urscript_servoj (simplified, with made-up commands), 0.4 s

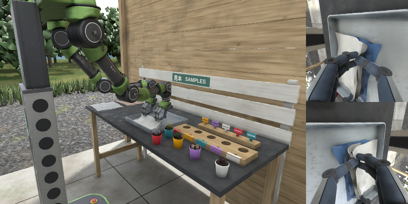R joints -14 32 62 -2 -85 -166, 588 -81 853, -51 0 -86, -86 -1 51, 0, tips 0 -5 141, 12 6 144, -12 7 144. L joints -14 32 62 -2 -85 -166, 587 81 852, -51 0 -86, 86 0 -51, 0, tips 0 6 142, 12 -5 144, -12 -5 144. Torso joints 654. Base. Camera -211 -1118 1320, 57 78 -25, 81 -59 -1
right: servoj([-0.2468, 0.5537, 1.0886, -0.0383, -1.4776, -2.8995])
right: rq_move(255)
right: set_thumb([0.000, -0.005, 0.141])
right: set_index([0.012, 0.006, 0.144])
right: set_middle([-0.012, 0.007, 0.144])
left: servoj([-0.2469, 0.5525, 1.0872, -0.0425, -1.4778, -2.8909])
left: rq_move(255)
left: set_thumb([0.000, 0.006, 0.142])
left: set_index([0.012, -0.005, 0.144])
left: set_middle([-0.012, -0.005, 0.144])
set_torso([0.654])
set_base([0.000, 0.000, 0.0000])

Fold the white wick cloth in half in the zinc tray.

right: servoj([-0.2705, 0.4225, 1.4115, -0.0854, -1.5235, -2.8860])
right: set_thumb([0.000, 0.015, 0.129])
right: set_index([0.012, -0.011, 0.135])
right: set_middle([-0.012, -0.011, 0.135])
left: servoj([-0.2689, 0.4209, 1.4128, -0.0864, -1.5238, -2.8786])
left: set_thumb([0.000, -0.015, 0.129])
left: set_index([0.012, 0.011, 0.135])
left: set_middle([-0.012, 0.011, 0.135])
set_base([0.000, 0.000, -0.0001])
